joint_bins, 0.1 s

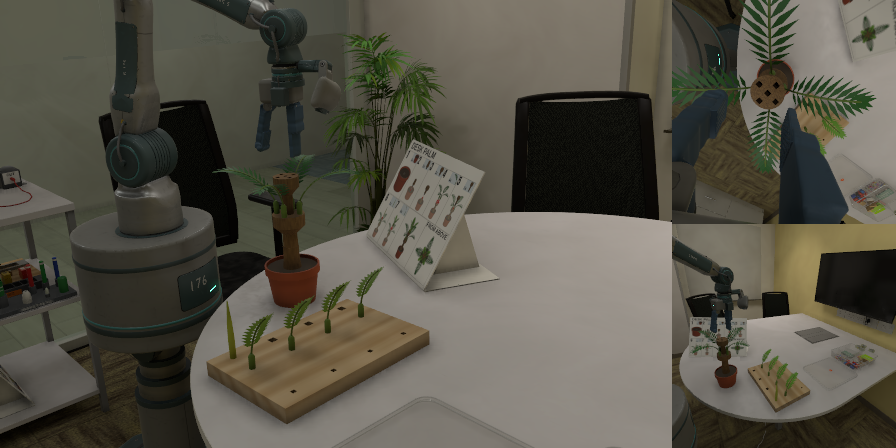R joints -3 1 115 0 64 93, 434 23 351, 0 0 -100, 100 0 0, 66. Torso joints 145. Base. Camera 1189 -1202 652, -45 84 -31, 89 46 -5

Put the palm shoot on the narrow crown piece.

137 128 123 128 133 109 188 128 128 128 128
